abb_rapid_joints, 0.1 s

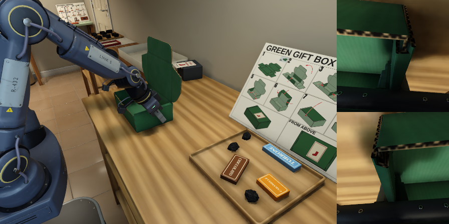R joints -38 37 -29 103 -24 22 33, 552 -119 25, 48 0 -88, 1 100 0, 9. L joints -35 37 -25 102 -26 24 34, 552 111 21, 46 0 -89, 1 100 0, 9. Torso joints 380. Base. Camera 251 -764 478, 39 76 -52, 87 -49 -6
T_ROB_R: MoveAbsJ [-37.7,36.6,-29.2,103.4,-24.2,21.8,33.1], vmax, fine, tool0;
T_ROB_R: g_MoveTo 9.1;
T_ROB_L: MoveAbsJ [-34.8,37.0,-24.9,101.8,-26.3,24.2,34.2], vmax, fine, tool0;
T_ROB_L: g_MoveTo 9.2;
Set_torso [379.7];
Set_base [0.0,0.0,0.0];

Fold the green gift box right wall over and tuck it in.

T_ROB_R: MoveAbsJ [-36.9,38.5,-29.1,103.8,-23.9,19.8,33.5], vmax, fine, tool0;
T_ROB_R: g_MoveTo 24.1;
T_ROB_L: MoveAbsJ [-35.3,37.4,-25.7,102.5,-26.7,22.3,35.1], vmax, fine, tool0;
T_ROB_L: g_MoveTo 24.2;
Set_torso [377.8];
